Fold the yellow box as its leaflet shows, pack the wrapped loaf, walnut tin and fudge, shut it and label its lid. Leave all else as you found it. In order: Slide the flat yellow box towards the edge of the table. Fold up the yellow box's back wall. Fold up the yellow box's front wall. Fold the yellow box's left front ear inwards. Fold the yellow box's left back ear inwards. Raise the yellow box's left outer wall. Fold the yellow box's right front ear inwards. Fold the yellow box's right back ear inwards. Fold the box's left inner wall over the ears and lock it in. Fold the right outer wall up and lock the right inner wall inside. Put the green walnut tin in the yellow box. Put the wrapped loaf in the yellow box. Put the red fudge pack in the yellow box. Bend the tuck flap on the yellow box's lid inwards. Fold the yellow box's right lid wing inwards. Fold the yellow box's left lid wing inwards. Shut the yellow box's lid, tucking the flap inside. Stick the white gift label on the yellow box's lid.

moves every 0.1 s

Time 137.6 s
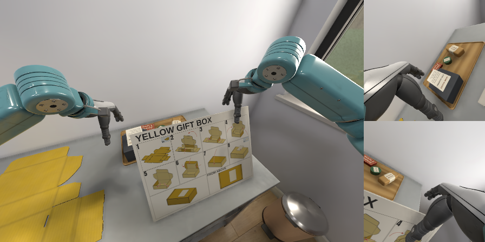C540 R546563343500600500495500600096t515488623i521606624m504606625e607545288 L440572327500600500504500400096t515512623i521394624m504394625e381551270

hold
R500497500 L500497500
R500490499e495500500 L500490499e504500500
R500482499e492496499 L500482499e507496499
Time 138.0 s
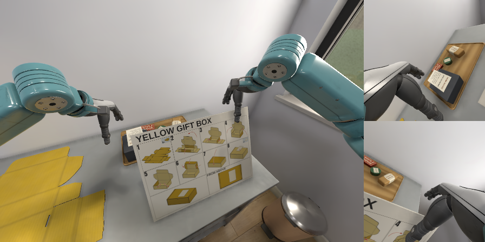C540 R546563343500600500495500600096t515488623i521606624m504606625e606548288 L440571327500600500504500400096t515512623i521394624m504394625e382553271

R500475499e491489498 L500476499e507489498
R500472499e491485499 L500472499e508485500
R500473500e492485499 L500473500e507484500
R500477501e493485498 L500477501e506485499
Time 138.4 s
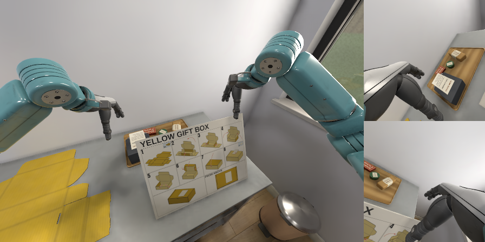C540 R546561346500600500495500600096t515488623i521606624m504606625e602552292 L440570331500600500504500400096t515512623i521394624m504394625e385557274

R500479501e494485498 L500479500e506485498
R500480500e494486498 L500479500e506486498
R500482500e493489498 L500482501e506488498
R500488501e494492497 L500488501e506492497
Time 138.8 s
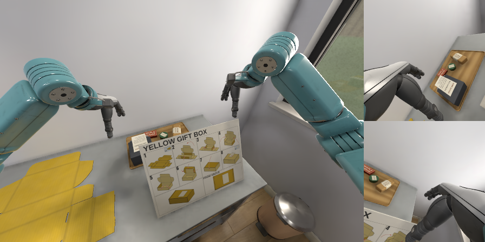C540 R546562349500600500495500600096t515488623i521606624m504606625e599555293 L440571334500600500504500400096t515512623i521394624m504394625e387561276

Re495499498 Le505499498
hold
L500501501
hold
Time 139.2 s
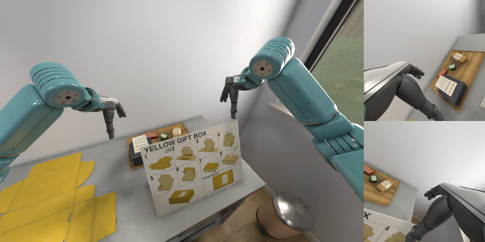C540 R546564350500600500495500600096t515488623i521606624m504606625e598557293 L440573334500600500505500400096t515512623i521394624m504394625e388562276

hold
R500499500
B499502501
B495507504
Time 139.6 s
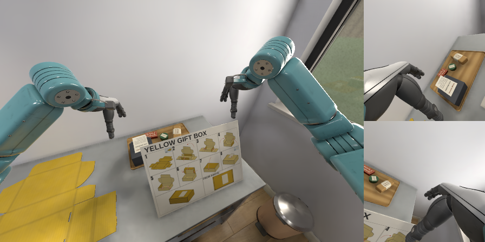C540 R546564350500600500495500600096t515488623i521606624m504606625e598557293 L440572334500600500504500400096t515512623i521394624m504394625e388562276

B490515508
B485522511
B481529515
B477535518
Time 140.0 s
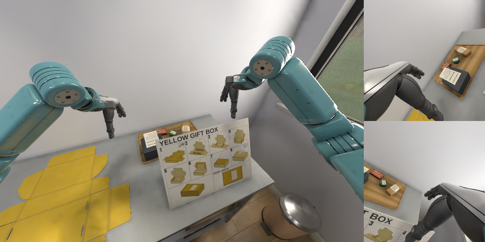C540 R546564350500600500495500600096t515488623i521606624m504606625e600557294 L440572334500600500504500400096t515512623i521394624m504394625e390562278

B473541521
B469546524
B466549526
B464552528
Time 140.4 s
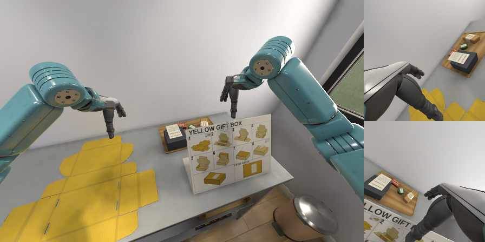C540 R546564350500600500495500600096t515488623i521606624m504606625e601557294 L440572335500600500504500400096t515512623i521394624m504394625e392562279

B463555529
B462556530
B461556530
B461556530
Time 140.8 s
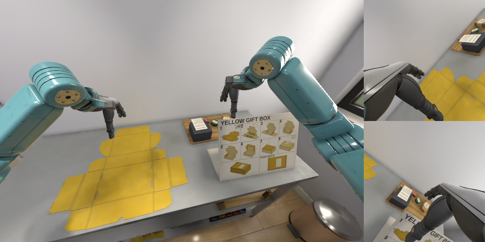C540 R546564350500600500495500600096t515488623i521606624m504606625e602557294 L440572335500600500504500400096t515512623i521394624m504394625e392562280

B462555529
B464553528
B467550526
B470546524
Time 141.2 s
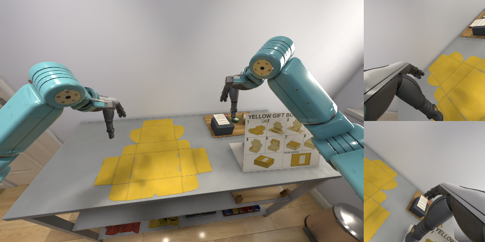C540 R546564350500600500495500600096t515488623i521606624m504606625e601557294 L440572335500600500504500400096t515512623i521394624m504394625e392562279

B472540521
B476535519
B480529516
B485523512
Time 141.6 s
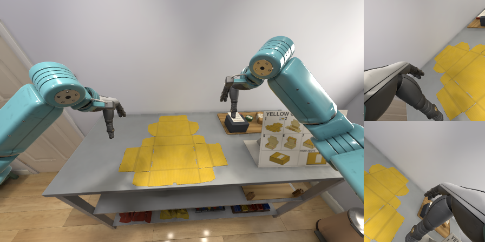C540 R546564350500600500495500600096t515488623i521606624m504606625e600557294 L440572335500600500504500400096t515512623i521394624m504394625e390562278

B490516508
B495509504
hold
hold
